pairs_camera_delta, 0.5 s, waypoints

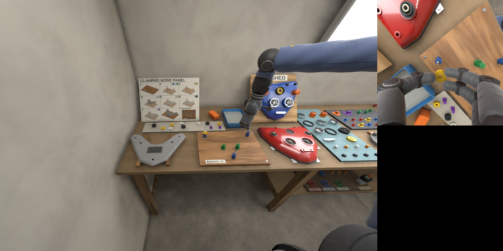R 343 -4 788, 0 77 64, -64 49 -59, 15, tips 0 -21 159, 15 17 160, -15 17 160. Base. Camera 600, 0 -77 -64

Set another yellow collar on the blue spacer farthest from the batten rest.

position x=+21 y=+14 z=+2 rotation rx=-0.5 ry=+1.1 rz=+0.4 grip=-15 thumb thumb_x=+0 thumb_y=+6 thumb_z=-3 index index_x=+0 index_y=-4 index_z=-2 middle middle_x=+0 middle_y=-5 middle_z=-2 | base forward=+0 left=+0 turn_left=+0.0
